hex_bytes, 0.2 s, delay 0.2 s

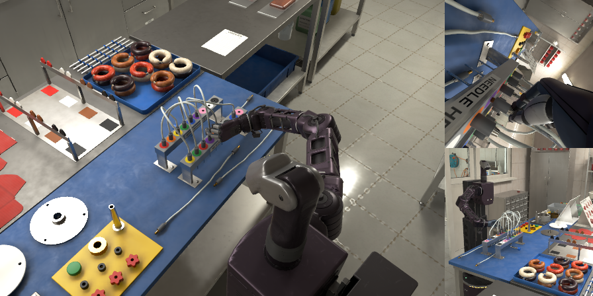R -44 929 951, -86 24 45, -46 0 -89, 0, tips 13 35 106, 22 43 106, 6 39 106, -8 34 54, -18 33 49. Base. Camera 1077, 0 73 68, 100 0 0

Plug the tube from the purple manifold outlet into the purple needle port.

8407F380F800800800FE780982B7E67FB7E67F28007F28008017FF7EE7FA8007F4800800800
